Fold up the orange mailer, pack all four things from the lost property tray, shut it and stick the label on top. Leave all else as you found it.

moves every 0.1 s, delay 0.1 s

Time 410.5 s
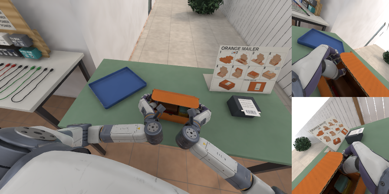C550 R566625340500537593599490504000t516539624i520553626m505552624r488549621l473549609e601618240 L509624348546538580584510447021t515471625i521436626m504435626r488435621l473432609e428625293 E524551

L474488481e479509462
L468487491500501500500t500501500i500498500m500499500r500499500e472501467
L467487499498503502500e467494476
L474487505498505504500t500502500i500497500m500498500r500498500l500498500e471491488
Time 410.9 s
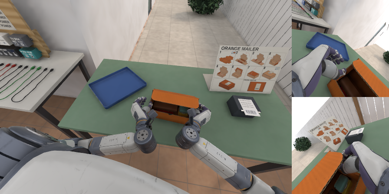C550 R566625340500537593599490504000t516539624i520553626m505552624r488549621l473549609e601618240 L499619341547539580584510446022t515472625i521435626m504435626r488434621l473433609e418627280 E524551

L486487508499506508500
L496488509500505510500t500503500i500497500m500497500r500497500l500496500
L501488510500503512500
L501489510499500513500t500503500i500497500m500497500r500497500l500497500
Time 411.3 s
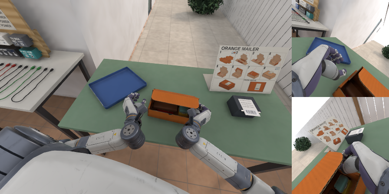C550 R566625340500537593599490504000t516539624i520553626m505552624r488549621l473549609e601618240 L494614344548545576578517440027t515474625i521432626m504432626r488432621l473429609e414624283 E524551

L501488510496497515500
L502489509491498514500t500502500m500498500r500498500l500498500e528509509
L502491508486501510500l500499500e527511501
Rt499517493i500481492m500498500 L500495505483504506500i500499500l500499500e523510495
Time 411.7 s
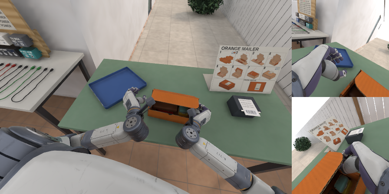C550 R566625340500537593599490504000t516539624i520553626m505552624r488549621l473549609e601618240 L494610347537559572575527440032t515477625i521429626m504429626r488429621l473427609e423627286 E524551

L499496504483506504500t500501500e523509496
L500496504483506504500m500499500r500499500e526509498
L500496505483506503500e530508501
L500496505483506503500t500501500l500499500e533506504
